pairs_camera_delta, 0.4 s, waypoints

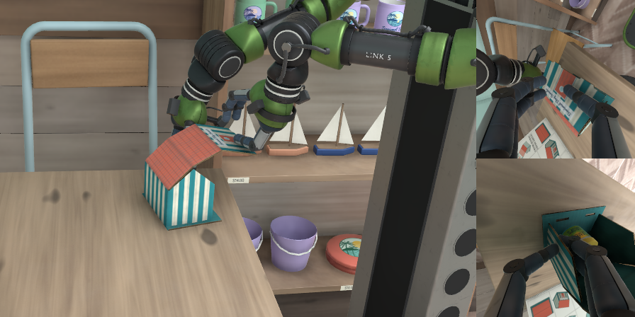R -116 22 1303, -18 98 -11, 57 1 -82, 0, tips 0 -2 140, 12 9 147, -12 9 147. L -3 -58 1229, -51 29 81, 29 94 -15, 26, tips 0 21 145, 12 -22 147, -12 -22 146. Base. Camera 1384, 8 -90 -43

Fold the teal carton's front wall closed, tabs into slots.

R: position x=+3 y=+6 z=+3 rotation rx=+0.9 ry=+0.4 rz=-0.7 thumb thumb_x=+0 thumb_y=+21 thumb_z=-13 index index_x=+0 index_y=-25 index_z=-14 middle middle_x=+0 middle_y=-25 middle_z=-13 | L: position x=-18 y=+30 z=+9 rotation rx=+0.1 ry=+0.0 rz=-0.1 grip=+5 thumb thumb_x=+0 thumb_y=+5 thumb_z=+1 index index_x=+0 index_y=-1 index_z=+0 middle middle_x=+0 middle_y=-1 middle_z=+0 | base forward=+0 left=+0 turn_left=+0.0
